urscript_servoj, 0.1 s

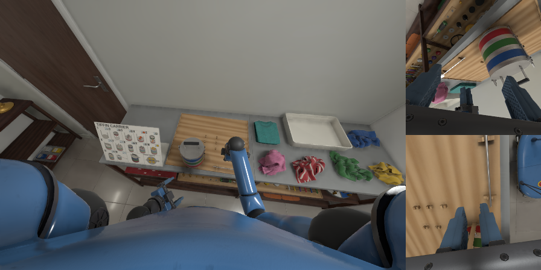R joints -14 0 107 1 -97 -73, 455 -115 164, 16 6 -99, -99 4 -15, 22. L joints 9 -59 144 31 -53 -84, 233 147 240, 59 -32 -74, 76 52 38, 94. Torso joints 827. Base. Camera 100 4 940, 55 4 -84, 7 -100 0
servoj([-0.2500, -0.0015, 1.8626, 0.0196, -1.6935, -1.2806]) # right
rq_move(195) # right
servoj([0.1578, -1.0261, 2.5069, 0.5373, -0.9327, -1.4668]) # left
rq_move(0) # left
set_torso([0.827])
set_base([0.000, 0.000, 0.0000])

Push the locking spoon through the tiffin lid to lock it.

servoj([-0.1422, -0.0360, 1.8036, 0.0208, -1.6477, -1.3724]) # right
servoj([0.1665, -1.0252, 2.5066, 0.5413, -0.9378, -1.4750]) # left
